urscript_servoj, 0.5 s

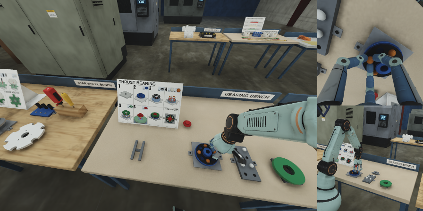R joints -4 12 123 -2 36 -96, 367 22 50, -1 -1 -100, -19 98 -1, 15, tips 0 -15 145, 13 7 146, -13 7 146. Torso joints 241. Base. Camera 52 236 632, 67 22 -70, 31 -95 0
servoj([-0.0619, 0.2038, 2.1519, -0.0274, 0.6286, -1.6806])
rq_move(229)
set_thumb([0.000, -0.015, 0.145])
set_index([0.013, 0.007, 0.146])
set_middle([-0.013, 0.007, 0.146])
set_torso([0.241])
set_base([0.000, 0.000, 0.0000])

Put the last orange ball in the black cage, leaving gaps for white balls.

servoj([-0.0597, 0.2069, 2.1562, -0.0230, 0.6193, -1.6844])
rq_move(255)
set_thumb([0.000, -0.014, 0.144])
set_index([0.011, 0.006, 0.145])
set_middle([-0.011, 0.006, 0.145])
set_base([0.000, 0.000, 0.0001])
